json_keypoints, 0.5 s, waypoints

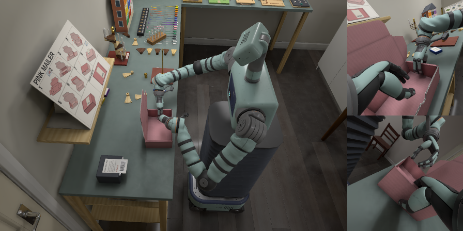R 450 -103 873, 0 19 -98, 0 98 19, 4, tips 12 33 102, 17 49 104, 4 50 104. L 411 8 947, -9 -43 -90, -88 45 -13, 24, tips 13 -21 105, 18 -58 105, 3 -58 105. Base. Camera 367 849 2042, 0 -63 -78, -100 -3 2
{"right": {"points": [450.5, -126.0, 991.1, 450.0, -114.7, 871.1, 450.0, -91.5, 875.6], "thumb": [12.3, 33.4, 102.1], "index": [16.7, 49.0, 104.2], "middle": [3.9, 50.2, 104.5]}, "left": {"points": [421.3, 60.0, 1055.2, 391.0, 18.1, 944.6, 430.0, -1.9, 950.3], "thumb": [12.7, -21.1, 104.5], "index": [18.1, -57.7, 105.1], "middle": [3.0, -58.1, 104.9]}, "base": [0.0, 0.0, 0.000]}

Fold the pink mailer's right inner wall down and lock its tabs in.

{"right": {"points": [451.9, -125.4, 990.9, 451.6, -112.5, 871.2, 451.8, -92.8, 875.0], "thumb": [18.3, 57.4, 90.1], "index": [16.6, 32.6, 96.3], "middle": [4.1, 43.4, 101.4]}, "left": {"points": [438.9, 82.7, 1038.0, 407.4, 3.8, 950.4, 449.4, -7.8, 957.0], "thumb": [13.2, -21.5, 104.5], "index": [18.1, -57.6, 105.1]}, "base": [-0.1, 0.1, 0.000]}
